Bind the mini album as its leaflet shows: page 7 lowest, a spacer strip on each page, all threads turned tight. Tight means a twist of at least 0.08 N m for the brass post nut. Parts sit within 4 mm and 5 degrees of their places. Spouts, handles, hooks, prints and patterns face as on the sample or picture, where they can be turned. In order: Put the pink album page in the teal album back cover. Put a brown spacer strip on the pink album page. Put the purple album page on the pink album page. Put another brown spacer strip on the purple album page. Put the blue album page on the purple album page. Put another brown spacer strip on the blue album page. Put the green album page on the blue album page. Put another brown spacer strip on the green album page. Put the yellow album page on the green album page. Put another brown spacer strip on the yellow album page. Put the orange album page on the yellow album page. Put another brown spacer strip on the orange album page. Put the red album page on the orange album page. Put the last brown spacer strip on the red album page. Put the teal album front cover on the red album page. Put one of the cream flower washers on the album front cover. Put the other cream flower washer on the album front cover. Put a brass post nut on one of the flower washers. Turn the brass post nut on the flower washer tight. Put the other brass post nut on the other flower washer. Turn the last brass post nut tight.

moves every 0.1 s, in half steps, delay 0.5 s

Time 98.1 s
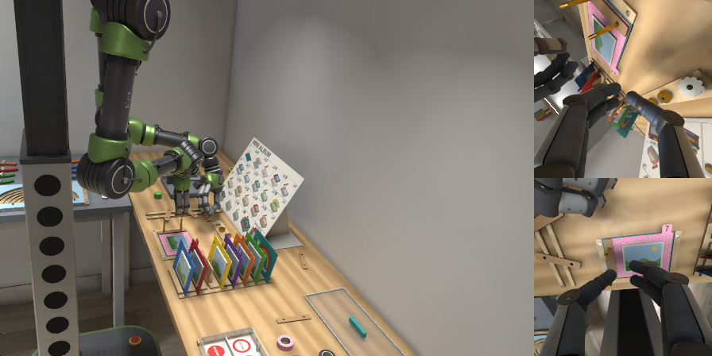C523 R454674583500600500540500409018t500482646i512517647m488517647e417607493 L474682599501560420564561546007t500513646i512489646m488489646e383610615

R601472403498504499500 L531510411498508462500
R601474403498506499500 L532518414499506471500
R603480402498506499500 L525524428499502482500
R602484400498506499500 L519522445499500491500
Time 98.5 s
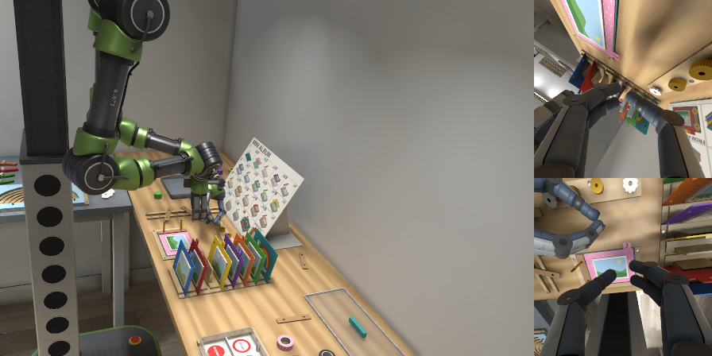C523 R470668567500600501539501408018t500482646i512517647m488517647e409606499 L480681584512557419580543542007t500513646i512489646m488489646e379610615

R602492400498506499500 L509514467
R602498401498506499500
R603508402498506499500
R603516404498506499500
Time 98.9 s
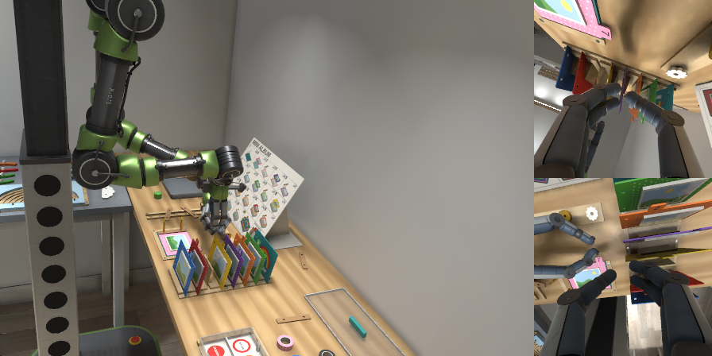C523 R485664553500600501536501407018t500482646i512517647m488517647e410608507 L484683571519554418589526538007t500513646i512489646m488489646e381610616

R602526406498506499500
R599534407498506499500
R598544411498506499500
R594554414498506499500
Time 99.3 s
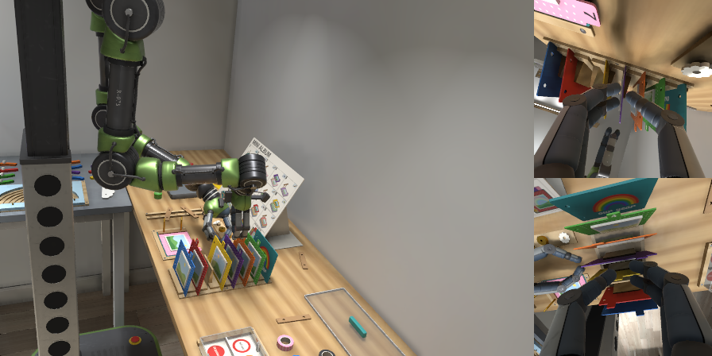C523 R502662536500600501533501406018t500482646i512517647m488517647e422610514 L487686564521553418590523538007t500513646i512489646m488489646e385610615

R591562417
R588566419498504499500
R583572426498504499500
R572574437
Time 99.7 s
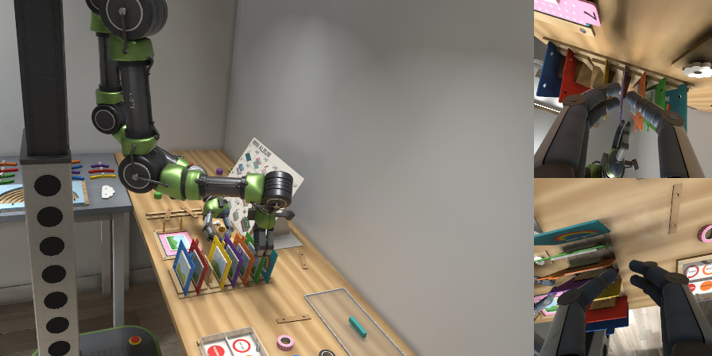C523 R522667518500600501529501404018t500482646i512517647m488517647e444609512 L487686564521553418590523538007t500513646i512489646m488489646e385610615

R548568457
R523556477
R506536492
hold
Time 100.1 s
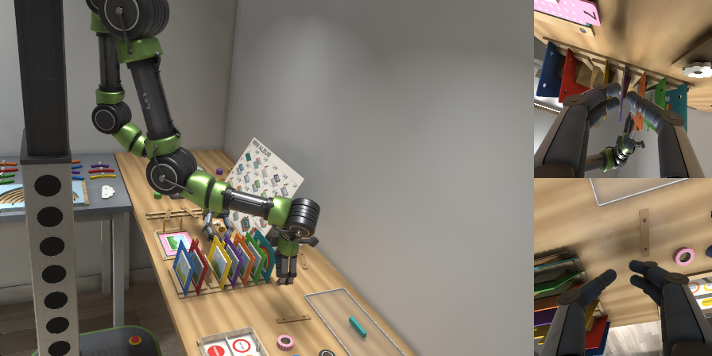C523 R536677505500600501527501404018t500482646i512517647m488517647e458606508 L487686563521553418590523538007t500513646i512489646m488489646e385610615

hold
hold
hold
hold
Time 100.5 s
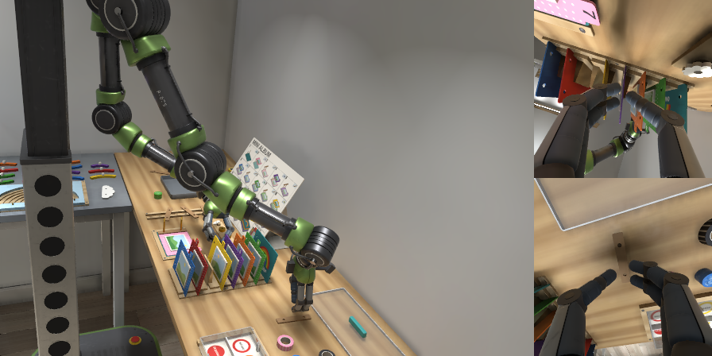C523 R547689496500600500525500403018t500482646i512517647m488517647e475598501 L487686563521553418590523538007t500513646i512489646m488489646e385610615

hold
hold
R497496503 L497498503
hold
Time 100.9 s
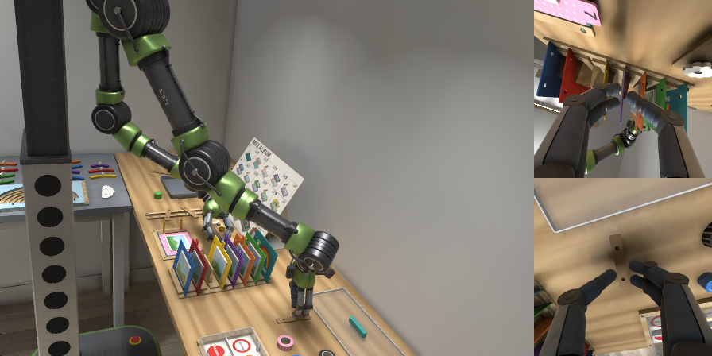C523 R547691496500600500525500403018t500482646i512517647m488517647e477597501 L487686563521553418590523538007t500513646i512489646m488489646e385610615

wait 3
R497508503500496500500 L504504486
R496518505500492500500 L509508473501500498500
R498526506500490500500 L513510464
R498528506500490500500 L512510466
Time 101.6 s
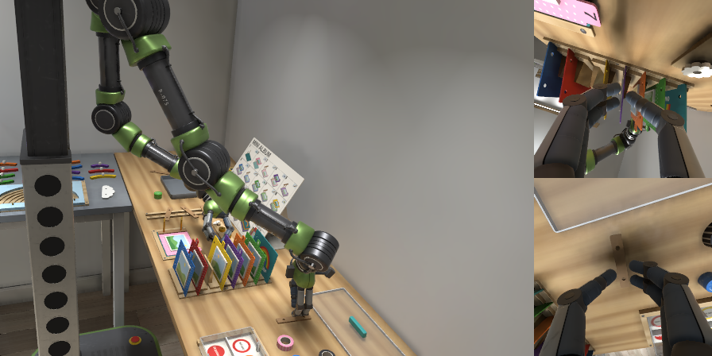C523 R547691496500600500525500403018t500482646i512517647m488517647e477597501 L487686564521553418590523538007t500513646i512489646m488489646e385610615

R498526504 L510508470
R497522503 L509508473
R495514502 L505504483
hold
hold
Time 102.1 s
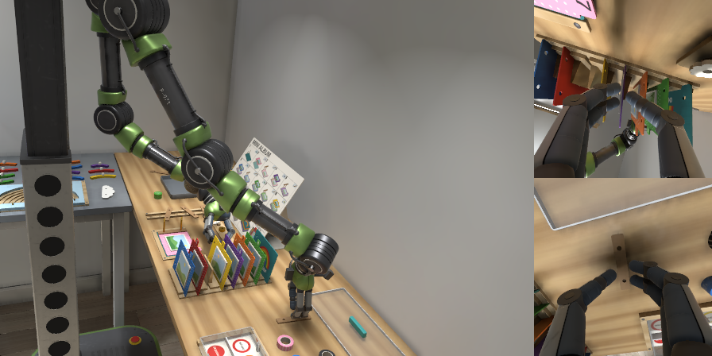C523 R547694497500600500529500404018t500482646i512517647m488517647e479595500 L488687560521553418590523538007t500513646i512489646m488489646e387610615

Rt500505500i500496500m500496500 Lt500496500i500504500m500503500
Ri500495500m500495500 Lt500495500i500505500m500504500
Rt500505500 Lt500495500m500504500
Rt500506500i500495500m500495500 Lt500495500i500505500m500504500
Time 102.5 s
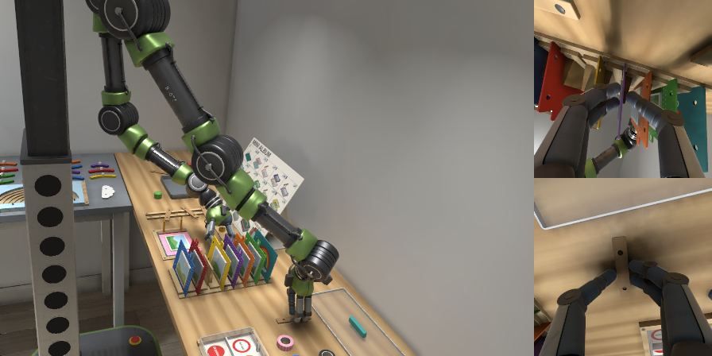C523 R547698497500600500531500405018t500482646i512517647m488517647e484592499 L491689555521553418590522538007t500513646i512489646m488489646e391610614

R498500499t500502500i500499500m500499500 Lt500499500i500501500m500499500
Rt500505498i500497499m500497499 Lt500495497i500504498m500503498
Rt500505497i500497498m500497498 Lt500492495i500507496m500506497
Rt500507497i500495498m500495498 Lt500489494i500509495m500508496
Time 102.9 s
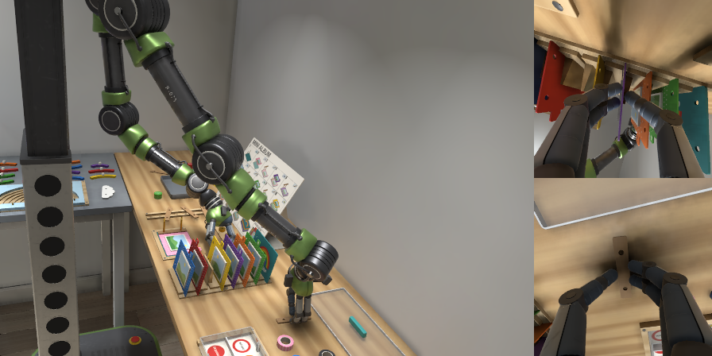C523 R547698497500600500531500405012t500485646i512514647m488514647e485591499 L491689555521553418590522538002t500510646i512491647m488490646e392610614

Li500508496m500508497
Ri500495499m500495499 Lt500491496
Rt500506498
Ri500495499m500495499
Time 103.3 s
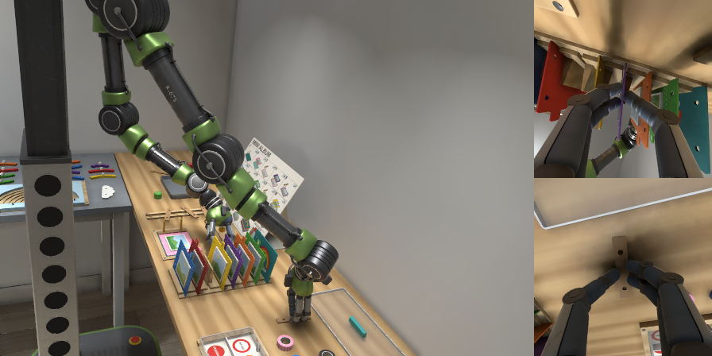C523 R547698497500600500531500405008t500487646i512512647m488512647e485591499 L491689555521553418590522538000t500508646i512492647m488491646e392610614

Rt500507497i500495498m500495498
hold
Rt500509496i500494498m500494498
R497494501 L497490507
R497484501 L493476521
R497464501 L488462538
R495442502 L484454554
R485424509499498497500 L475450572
R467416521494498498500 L466446592
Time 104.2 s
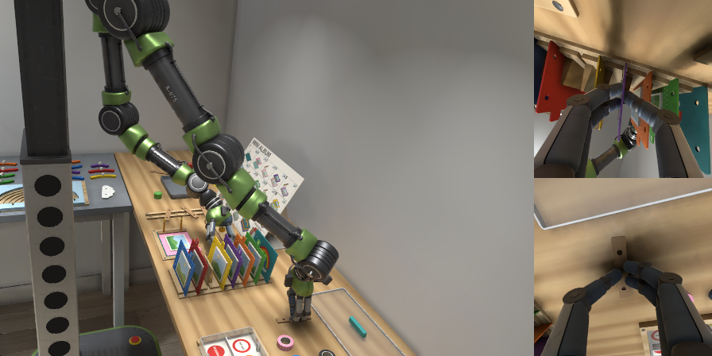C523 R547698497500600500531500405002t500490645i512509646m488509646e485591499 L491689555521553418590522538000t500507645i512493646m488493646e392610614

R445416538493498497500 L459442609498500499500
R424420553489498495500 L457440619
R410426565489498495500 L455446613497500503500
R402430570487498495500 L451456597495500513500
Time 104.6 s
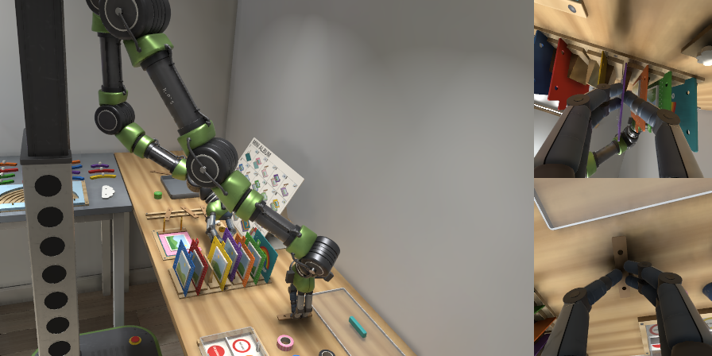C523 R547693497500600500531500405002t500491644i512510646m488510646e479595501 L489684560521553418590523538000t500507645i512493646m488492646e386610615

R400434573488498497500 L447474569490500524500
R399438575488498497500 L449492539485498535500
R399442575488498497500 L450506516482498542500
R399448577487498499500 L453512504481498546500
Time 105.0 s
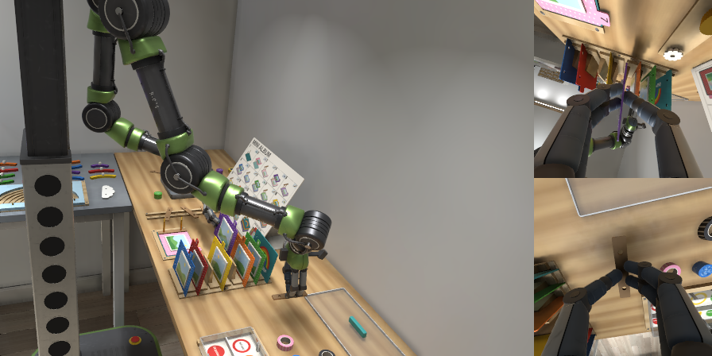C523 R540680502502600496532496405002t500491644i512510646m488510646e462604507 L484675577521553418590523538000t500507645i512493646m488492646e375610615

R396456578489498500500 L452514502483500547500
R393464579491498501500 L450514501483500547500
R389472575493500501500 L450514501483500547500
R386480572495500502500 L452512500482498544500
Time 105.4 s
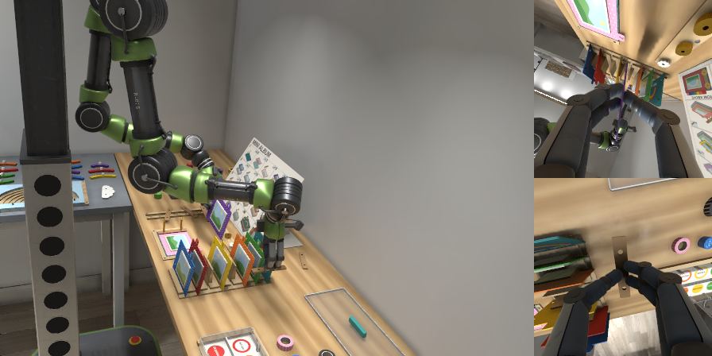C523 R524668514505599489533488407002t500491644i512510646m488510646e441610513 L475669591516551415586534537000t500507645i512493646m488492646e371609612

R380488565 L452514500482498544500
R377494555 L455512499482498544500
R375496546504498502500 L455514499481500546500
R377496536506498500500 L458512498483500547500
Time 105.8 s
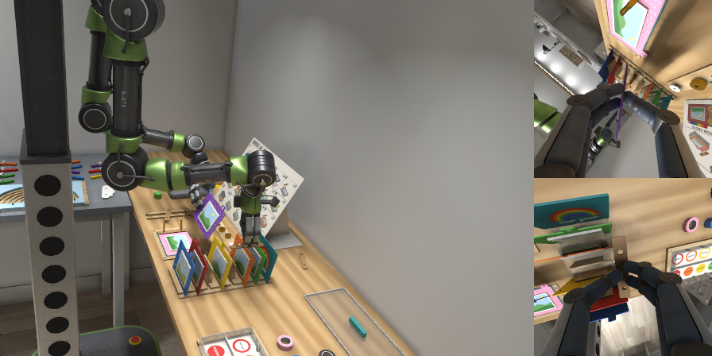C523 R507660527506598482534481408002t500491644i512510646m488510646e424610514 L467671591504544410573560533000t500507645i512493646m488492646e373609612

R392496526509500499500 L460512497483498547500
R415496517509500499500 L461512495481498546500
R444498509 L464512494482498544500
R472498506 L466512494482500544500
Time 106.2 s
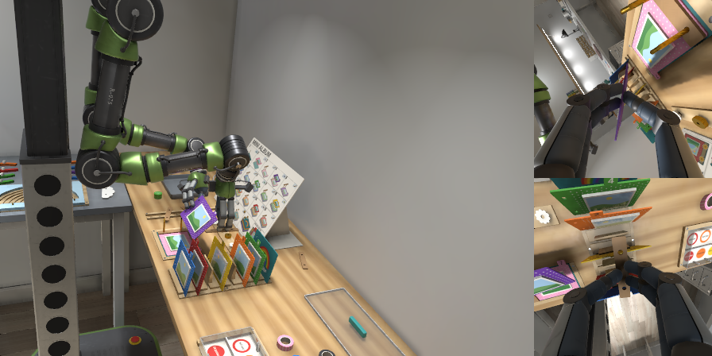C523 R487658539505598479535479409002t500491644i512510646m488510646e409607507 L459673591495534406554580526000t500507645i512493646m488492646e376610612

R490500502502500501500 L469514496482500544500
R497500501502500501500 L471514497482500544500
L476522496485500537500
L482534497490500524500
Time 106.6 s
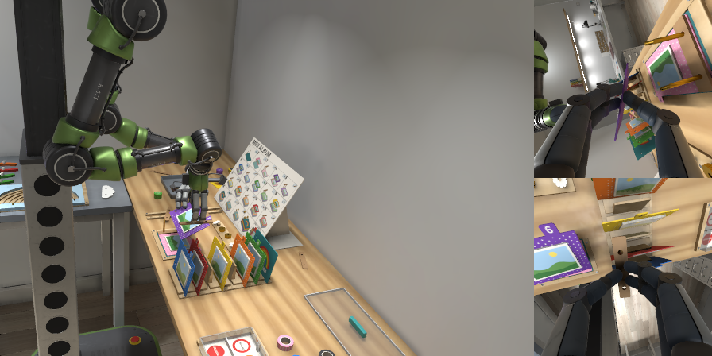C523 R468657544505598482535482408002t500491644i512510646m488510646e396602495 L452675591488521403529594517000t500507645i512493646m488492646e381610613

L488536497495500513500
hold
hold
hold
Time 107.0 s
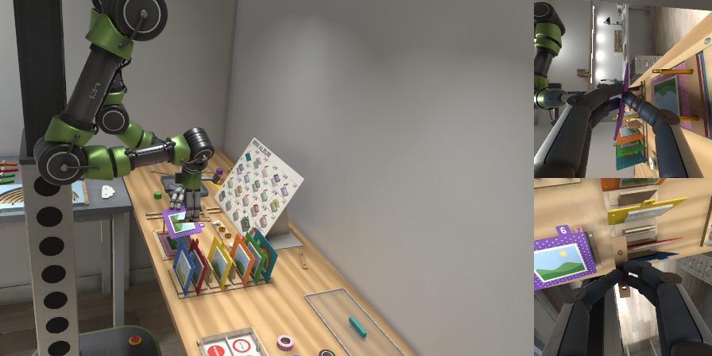C523 R465657545505599484535483408002t500491644i512510646m488510646e395600492 L446677590485506401503600506000t500507645i512493646m488492646e386610616

hold
hold
hold
hold
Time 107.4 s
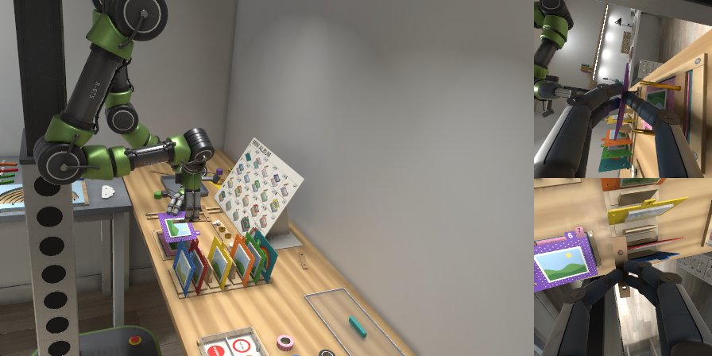C523 R464657545505599485535484408002t500491644i512510646m488510646e394600492 L444682590485499401492600501000t500507645i512493646m488492646e393610618

R500500500
hold
hold
Li500508497m500508496
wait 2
L498508510497498501500
L498516521497496501500
L497520523501496503500
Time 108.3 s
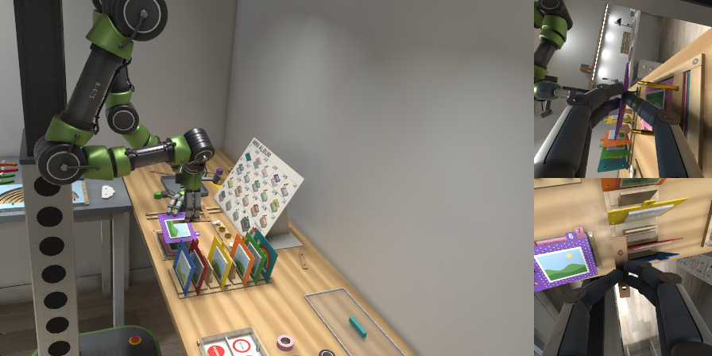C523 R465657545505599484535484408002t500491644i512510646m488510646e394600493 L444683590485500401492600501000t500507645i512493646m488493646e393610618

R498500499 L496520514507498503500
L498518504511500505500
L500518500514500504500
L499518497516502502500
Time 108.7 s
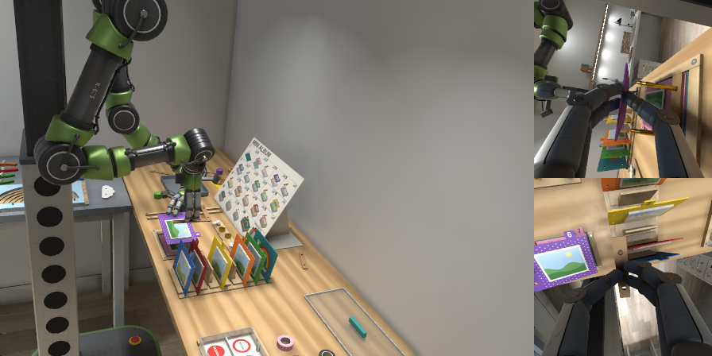C523 R465657545505599485535484408002t500491644i512510646m488510646e394600493 L444683590486499401491600500000t500507645i512492646m488493646e393610619

L498520499522502500500
L498520499527504498500
L498520499530504495500
L499516497529504493500
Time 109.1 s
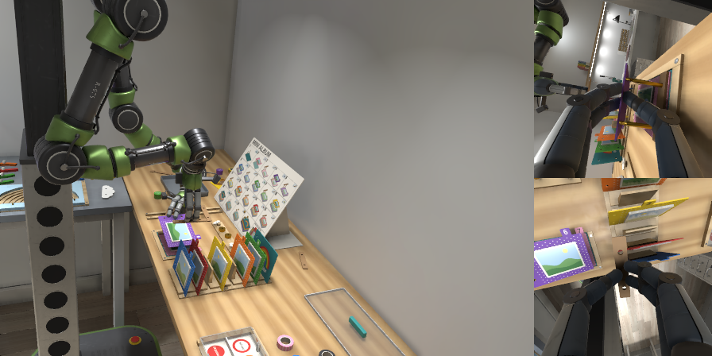C523 R465657545505599484535484408002t500491644i512510646m488510646e394600493 L444687593487503401489599504000t500507645i512492646m488493646e395610620

L499514497530504491500
L499510497530502491500
L499510497527504492500t500494498i500507498m500506498
L501508498523504492500t500498499i500502499m500502499
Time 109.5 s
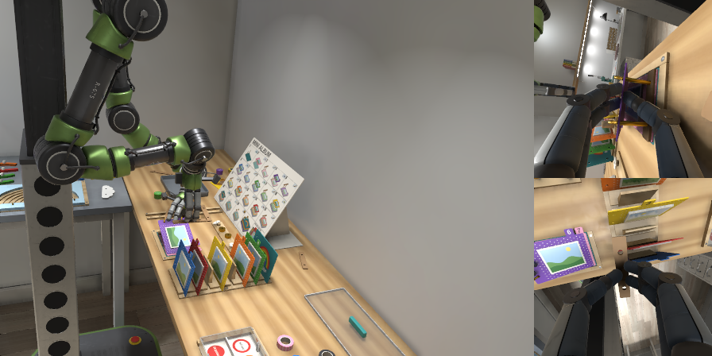C523 R465657545505599484535484408002t500491644i512510646m488510646e394600493 L444691593485515402489598517000t500507645i512492646m488493646e393610619

L500506500518502494500t500500499i500499500m500499500
L500504500512500496500t500501499i500497500m500498500
L498502499505500498500t500502499i500497500m500497500
Lm500498500
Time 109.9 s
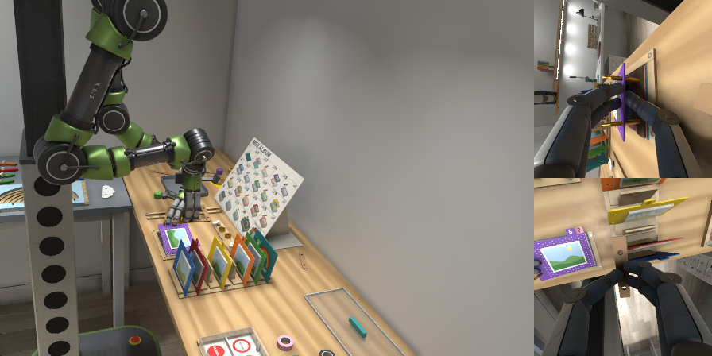C523 R464657545505599484535484408002t500491644i512510646m488510646e394600493 L443693593485533407495594534000t500507645i512493646m488493646e386610616

hold
hold
R489508517502500501500 L498502510502500501500
R477516536504498502500 L498502521504500500500t500503501
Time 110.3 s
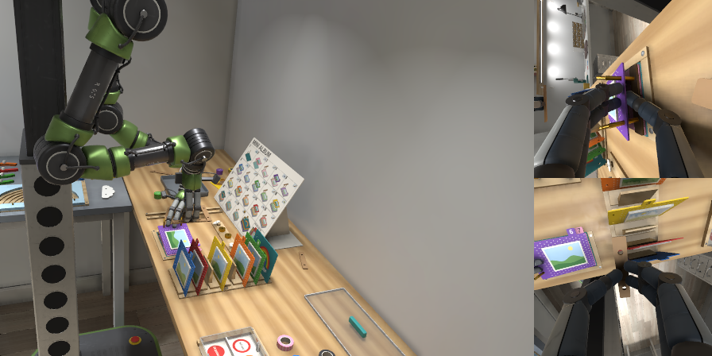C523 R465657545505599485535484408002t500491644i512510646m488510646e394600493 L444694592485543411498590544001t500509645i512491646m488491646e382610614

R458530560507498503500 L497500529504502500500
R446538577510496502500 L498496532506502500500t500503501
R438546591512496503500 L497484527509502499500m500502500
R434548596512496503500 L498470525514502497500
R431550599513496505500 L497456538521502491500m500501500
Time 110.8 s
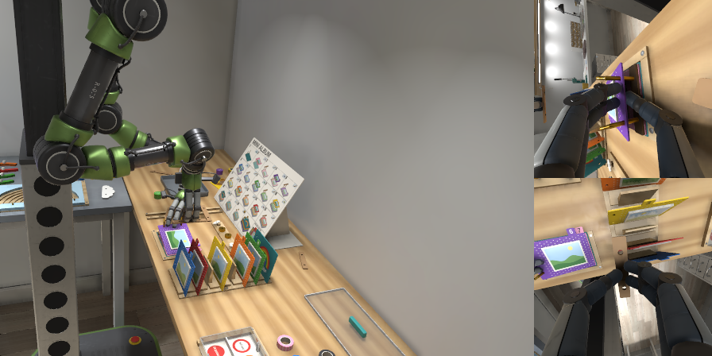C523 R464657545505599485535484408002t500491644i512510646m488510646e395600492 L444694593485544412499589545003t500509644i512489646m488489646e381610614

R431548599514496504500 L500448556526502485500m500499500
R432546595514496504500 L503448575527504481500i500499500m500498501
R440544588514498504500 L506456585524504478500
R455542568509498504500 L505466576519504480500
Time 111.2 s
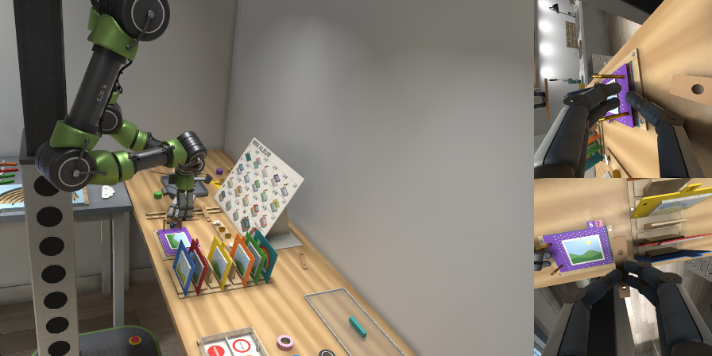C523 R456663557504599489537488408002t500491644i512510646m488510646e402601484 L443694598484548414499587549005t500512645i512489647m488489646e381610614

R472538542 L506476559515504485500
R485526520504500502500 L501486533
L501494513504502495500
R497504501
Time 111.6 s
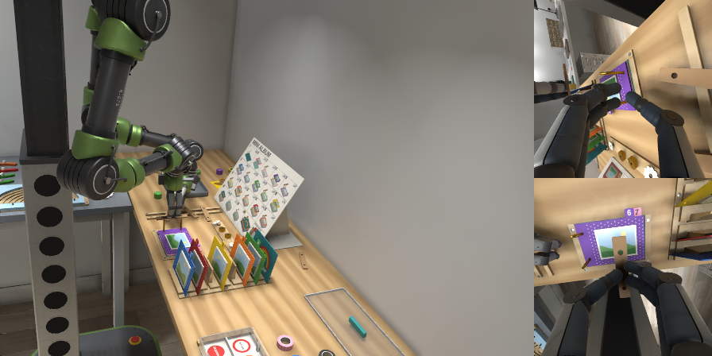C523 R445672574502600495540495408002t500491644i512510646m488510646e416603482 L444686606487560421506580560005t500512645i512489646m488490646e374609611

hold
hold
hold
hold
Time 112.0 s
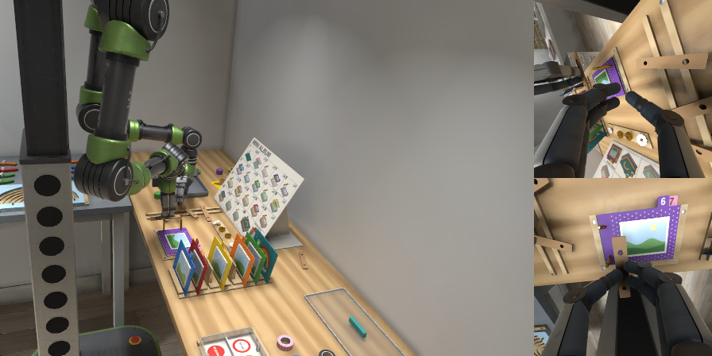C523 R439678583501600499540499409002t500491644i512510646m488510646e422605486 L445682618492569428515572567006t500512645i512488647m488489647e372609609

hold
hold
L501500498
hold
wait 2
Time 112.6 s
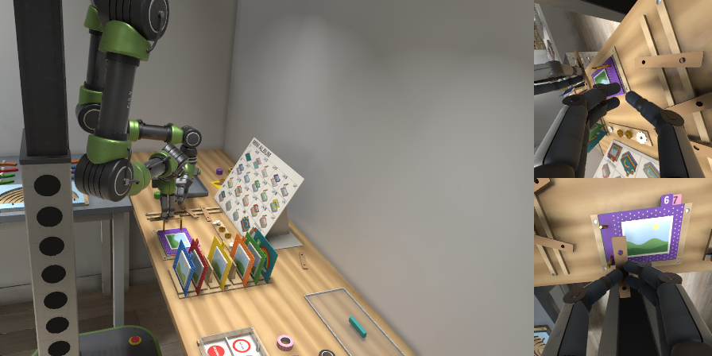C523 R439679583501600500540500408002t500491644i512510646m488510646e422605486 L445682618492569428516572568006t500512645i512488647m488489647e372609609

R510502517500498500500
R520504536
R528506548
R527508546
R517512531
R509516515
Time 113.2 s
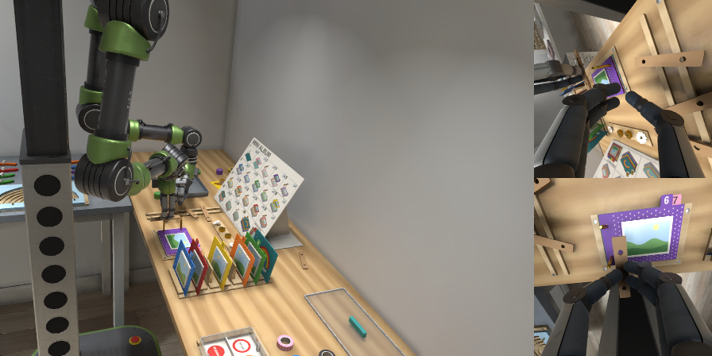C523 R439679583501600500540500408002t500491644i512510646m488510646e422605486 L445682618492569428516572568006t500512645i512488647m488489647e372609609

R501522503502500501500
R499528497
R499544497
R498556499i500493497m500493497
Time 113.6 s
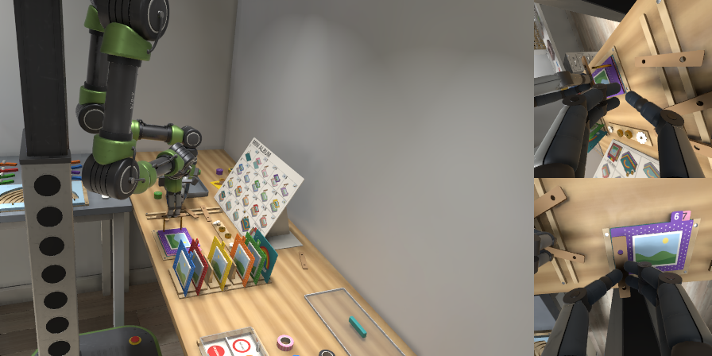C523 R443680590500600500541499409002t500491644i512510646m488510646e424608493 L445682618492569428516572568006t500512645i512488647m488489647e372609609

R498558499t500505498i500496498m500496498
R497550501t500498500i500501499m500501499
R500532500t500494501i500505500m500505500
Rt500493502m500505501
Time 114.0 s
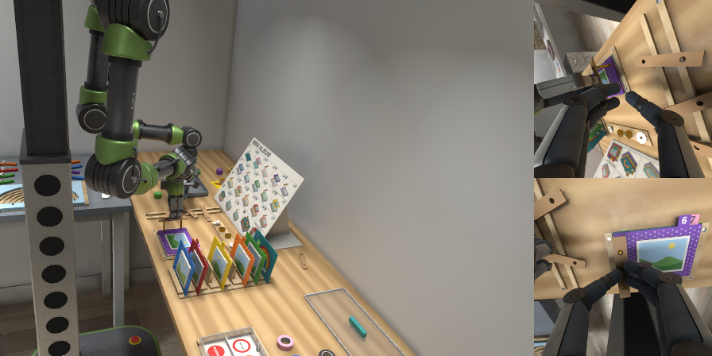C523 R444684592500600500541500409002t500491644i512510646m488510646e424608496 L445682618492569428516572568006t500512645i512488647m488489647e372609609

Rt500494501
hold
Rt500499500m500501500
hold
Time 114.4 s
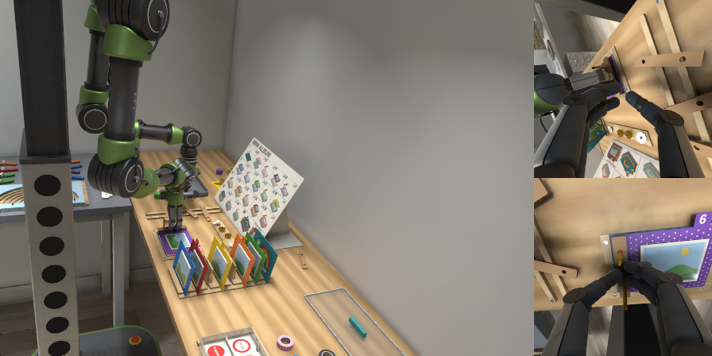C523 R444694592500600500541500409003t500490644i512510646m488510646e425609498 L445682618492569428516572568006t500512645i512488647m488489647e372609609

R498492499
R498480499
R498458499
R498432499
R504418495499494497500t500499500i500501500m500501500
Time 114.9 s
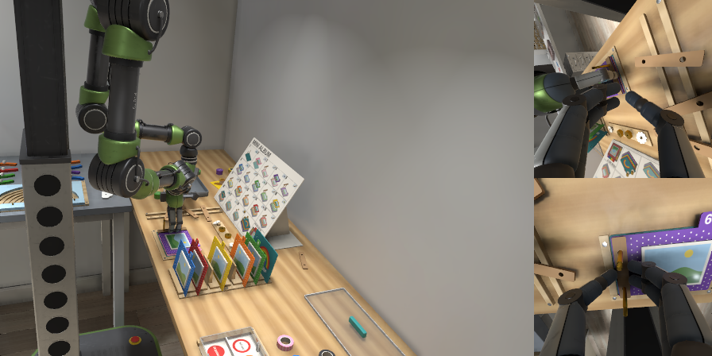C523 R444695592500600500541500409014t500483646i512515646m488515647e425609499 L445682618492569428516572568006t500512645i512488647m488489647e372609609

R512416492499488493500
R524432488496478488500
R535456484494468482500
R543474481494462478500
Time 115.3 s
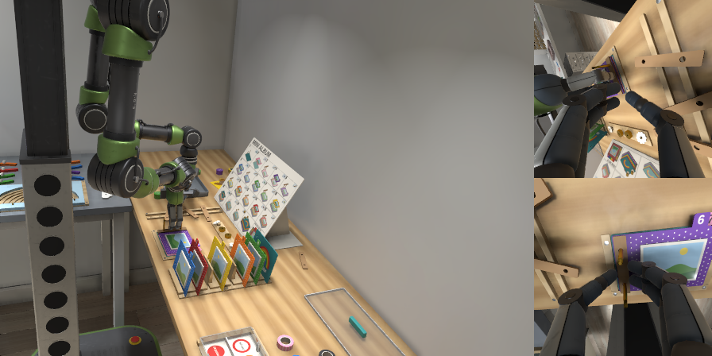C523 R444689592500600500541500409014t500483646i512515646m488515647e425608497 L445682618492569428516572567006t500512645i512488647m488489647e372609609

R545482480494458478500
R545484480494456478500 L499498491500502496500
R543484479494456478500 L499496476500504489500
R543484481494456478500 L501496455500508480500
